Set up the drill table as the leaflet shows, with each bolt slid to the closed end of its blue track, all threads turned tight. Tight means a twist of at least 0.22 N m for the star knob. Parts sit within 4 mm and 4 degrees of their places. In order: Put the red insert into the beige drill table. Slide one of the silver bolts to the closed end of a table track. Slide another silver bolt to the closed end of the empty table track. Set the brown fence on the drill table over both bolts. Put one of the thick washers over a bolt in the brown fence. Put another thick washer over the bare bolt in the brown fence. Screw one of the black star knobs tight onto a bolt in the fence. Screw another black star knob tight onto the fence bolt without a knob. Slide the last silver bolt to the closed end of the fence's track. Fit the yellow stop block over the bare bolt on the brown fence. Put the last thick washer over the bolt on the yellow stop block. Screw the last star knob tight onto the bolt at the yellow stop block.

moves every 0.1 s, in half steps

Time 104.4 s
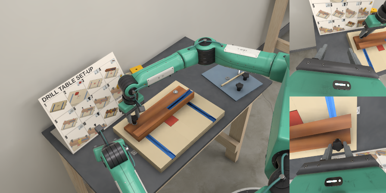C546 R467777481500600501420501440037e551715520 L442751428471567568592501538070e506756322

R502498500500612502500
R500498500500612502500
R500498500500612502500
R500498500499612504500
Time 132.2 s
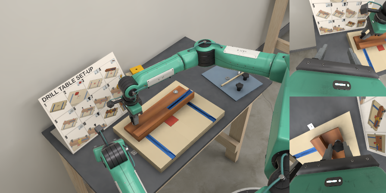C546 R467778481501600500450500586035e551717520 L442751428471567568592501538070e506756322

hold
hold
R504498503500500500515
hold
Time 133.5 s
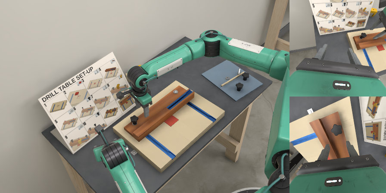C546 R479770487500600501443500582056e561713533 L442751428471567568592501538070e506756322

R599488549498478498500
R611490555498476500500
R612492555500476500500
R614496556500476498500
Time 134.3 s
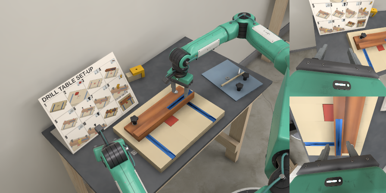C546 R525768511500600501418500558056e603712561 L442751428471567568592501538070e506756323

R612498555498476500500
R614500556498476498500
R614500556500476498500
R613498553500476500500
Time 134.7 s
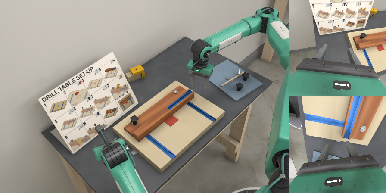C546 R548768523500600500409500542056e631710566 L442751428471567568592501538070e506756323

R613498553500476500500
R612498555500476498500
R612498555500476498500
R611500553500476500500
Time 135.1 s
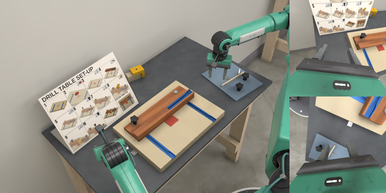C546 R572768536500600500403500525056e661707563 L442751428471567568592501538070e506756323

R611502553500476500500
R611504551500476498500e619484445 Le500500502
R611506551500476498500e612488437
R609514553500476500500e605486432
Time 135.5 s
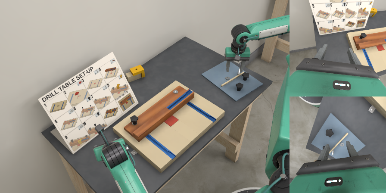C546 R596769548500600500400500507056e689703551 L442751428471567568592501538070e506756323

R605524552500478500500e588480434
R588534541500482500500e564484446
R555542523500488498500
R525538510500494498500
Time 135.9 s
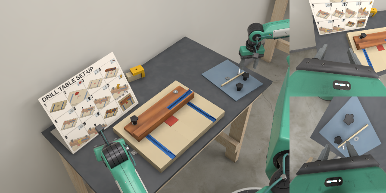C546 R614776557500600500400500494056e703700539 L443751428471567568592501538070e506756323

R506522503
hold
hold
R503496496
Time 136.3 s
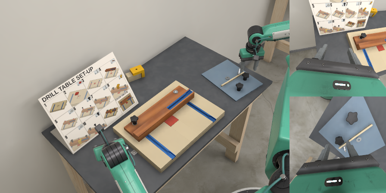C546 R615779557500600500400500493056e703699540 L442751428471567568592501538070e506756323

hold
hold
hold
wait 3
R499498496
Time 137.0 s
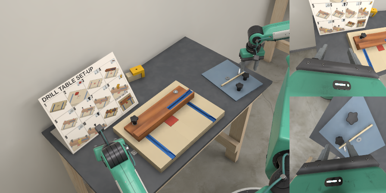C546 R615779557500600500400500493056e703699539 L442751428471567568592501538070e506756323

hold
hold
R500496498
hold
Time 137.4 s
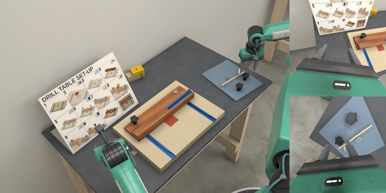C546 R614779557500600500400500493056e703699540 L442751428471567568592501538070e506756323

hold
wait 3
R498516502500498500494
R495532505502496502500
R493538505
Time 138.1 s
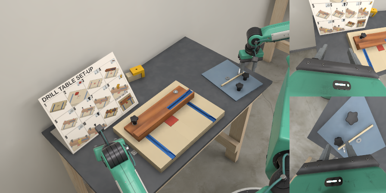C546 R614783558500600500400500492050e701699541 L442751428471567568592501538070e506756323

R496532501
R498528498500498500500
R501524494
R503514494
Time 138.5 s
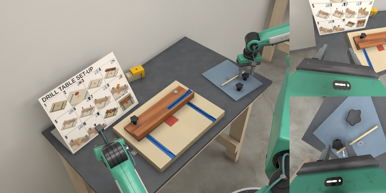C546 R613790558499600500400499491050e698699543 L442751428471567568592501538070e506756323

hold
hold
R500496498500500500460
R500496498500500500460
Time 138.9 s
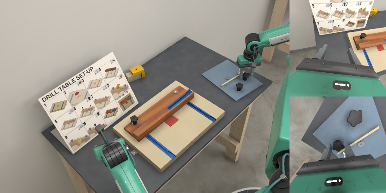C546 R613790558499600500400500491037e698699543 L442751428471567568592501538070e506756323

R500498498500500500460
R500498498502500500490
R500498498502500500490
R500498498500500500490
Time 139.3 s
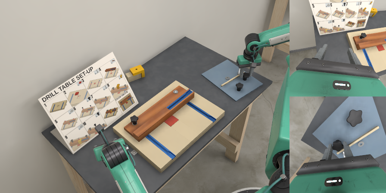C546 R613790558499600501400499491036e698699543 L442751428471567568592501538070e506756323

Re500506502
hold
R502498498
hold
hold
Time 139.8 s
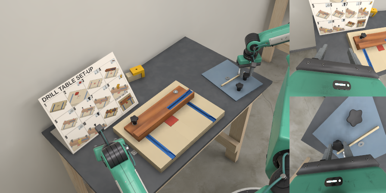C546 R613790558499600501400499491036e698700543 L442751428471567568592501538070e506756323

R485482493500494500500
R465466488500486500500
R442464482500478500500
R425468475500470500500
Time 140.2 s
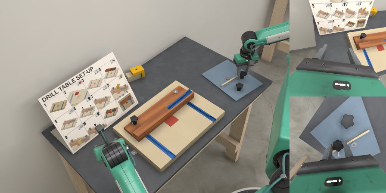C546 R606785556499600500402500482036e694701547 L442751428471567568592501538070e506756323

R404470470500462500500
R386472465500456500500
R380474464500452500500
R379474462500452500500
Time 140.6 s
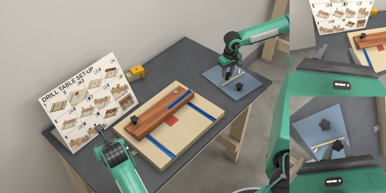C546 R583780549500600500412500452036e674705558 L442751428471567568592501538070e506756323

R381474462500452502500
R380474464502452502500e368512535
R380474464502452500500
R380472464500452500500
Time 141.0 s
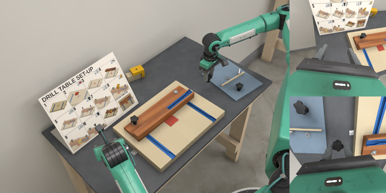C546 R557774541500600501435500424036e646708566 L442751428471567568592501538070e506756323

R381476462500452502500
R379476462500452502500
R381478462500454500500e368496488
R388482465500456500500
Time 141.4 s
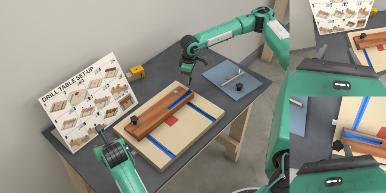C546 R531770533500600500465500406036e619709565 L442751428471567568592501538070e506756323

R411492473502464502500
R440502480502476502500
R473504489500488502500
R492500497
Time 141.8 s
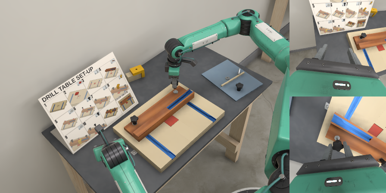C546 R517770529500600500484500401036e604709561 L442751428471567568592501538070e506756323

hold
hold
hold
hold
R504498501
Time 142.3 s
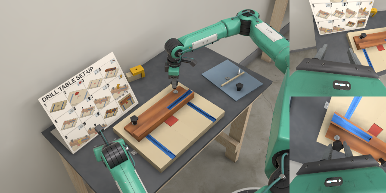C546 R517770529500600500484500401036e604709561 L442751428471567568592501538070e506756322

hold
hold
hold
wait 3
R506510499
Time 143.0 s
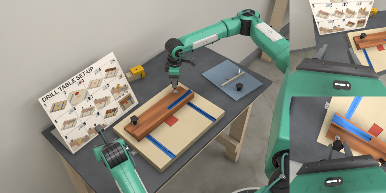C546 R517770529500600500484500401036e605709562 L442751428471567568592501538070e506756323

R508522499502500500500
R508522499
R504514499
R502506498500500502500
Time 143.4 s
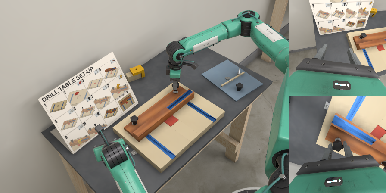C546 R518774529500600501484500401036e605711562 L442751428471567568592501538070e506756323

hold
hold
hold
R502500498
R502504498
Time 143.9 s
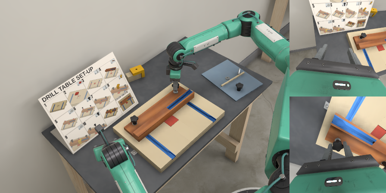C546 R518775529499600500484500401036e606711562 L442751428471567568592501538070e506756323

R502506500
R500506500
R500506498
R502506498
